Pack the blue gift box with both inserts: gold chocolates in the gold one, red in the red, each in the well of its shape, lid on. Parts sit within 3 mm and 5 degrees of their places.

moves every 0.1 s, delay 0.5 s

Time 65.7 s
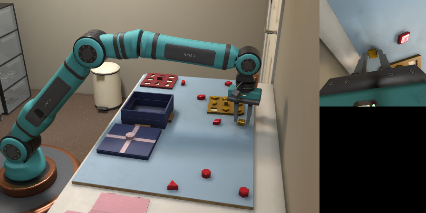C527 R572667541500600500406500535033

hold
R499498500500500500497
hold
R499499500500500500497
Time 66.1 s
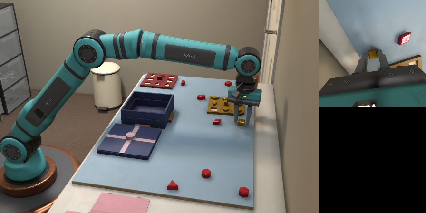C527 R572667541500600500406500535030

hold
hold
hold
R499497500
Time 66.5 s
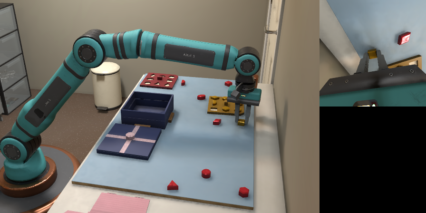C527 R572667541500600500406500535024

R498493500
R495487504500499500500
R490481510500498500500
R482479520500496500500
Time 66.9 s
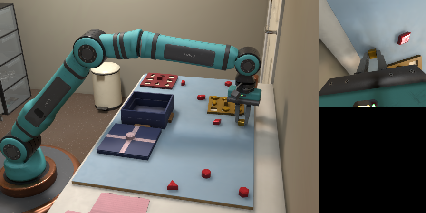C527 R572667541500600500406500535023

R473481530500494500500
R465485539500492500500
R461491544500491500500
R462496544500491500500
R465499540501492500500
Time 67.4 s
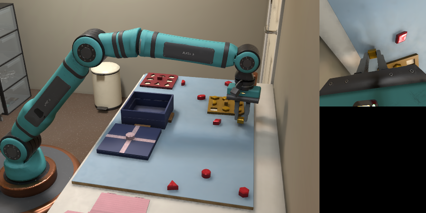C527 R570662544500600500406500533023

R472499532501493500500
R480498521
R489498512
hold
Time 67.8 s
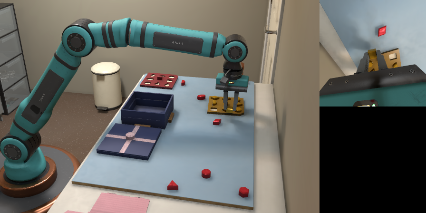C527 R560659556500600499403500525023

hold
hold
hold
R499506499
